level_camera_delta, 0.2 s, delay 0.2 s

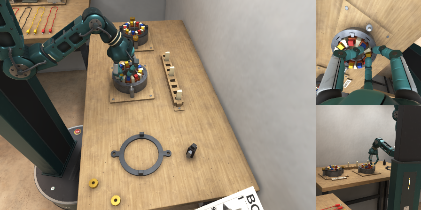R -114 563 604, 0 100 0, -98 0 -19, 26, tips 0 -22 153, 18 11 153, -18 10 152. Base. Camera 665, 4 78 62, 100 -5 0

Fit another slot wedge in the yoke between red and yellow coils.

R509486509500499500501t500500499i500500500m500500500
